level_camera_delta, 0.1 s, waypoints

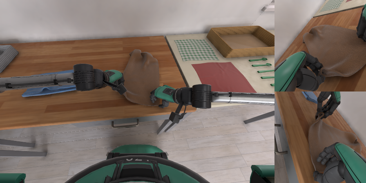R 101 451 225, -5 100 4, -71 -6 70, 25, tips 15 29 123, 21 69 125, 4 69 124, -13 70 122, -27 72 109. L -91 404 282, 1 100 4, -38 4 -92, 1, tips 16 -43 122, 23 -59 125, 4 -58 125, -13 -53 122, -27 -55 110. Base. Head 0 49. Camera 1267, 0 84 55, 100 0 0

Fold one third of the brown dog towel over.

R500503502500500499501t501503500i500499500m500500501r500495500l500495500 L501501500500499500499t503475486i498518493m500508497r500499500l500498500 B500500500 E499499
